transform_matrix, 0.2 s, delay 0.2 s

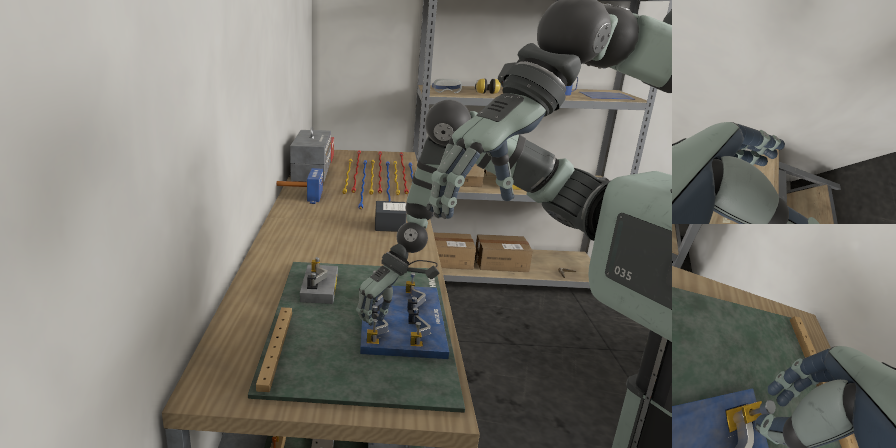R 408 -412 953, 4 3 -100, 100 9 4, 18, tips 12 24 105, 20 55 106, 5 55 105, -8 34 54. L 567 58 1415, 0 0 -100, -100 0 0, 81, tips 13 10 103, 18 -89 104, 3 -89 105, -11 -90 102. Base. Camera 951 507 1613, -40 -84 -38, -90 43 2
right matrix: -0.090 0.995 0.039 0.408 0.996 0.088 0.029 -0.412 0.025 0.041 -0.999 0.953; gripper: 0.018; thumb: 0.012 0.024 0.105; index: 0.020 0.055 0.106; middle: 0.005 0.055 0.105; ring: -0.008 0.034 0.054
left matrix: 0.000 -1.000 -0.002 0.567 -1.000 0.000 0.002 0.058 -0.002 0.002 -1.000 1.415; gripper: 0.081; thumb: 0.013 0.010 0.103; index: 0.018 -0.089 0.104; middle: 0.003 -0.089 0.105; ring: -0.011 -0.090 0.102
base: 0.000 0.000 0.000

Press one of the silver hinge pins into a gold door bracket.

right matrix: -0.089 0.995 0.038 0.407 0.996 0.088 0.029 -0.411 0.025 0.041 -0.999 0.969; gripper: 0.020; thumb: 0.013 0.023 0.105; middle: 0.005 0.055 0.106; ring: -0.008 0.034 0.055
left matrix: 0.000 -1.000 -0.002 0.567 -1.000 0.000 0.003 0.058 -0.003 0.002 -1.000 1.415
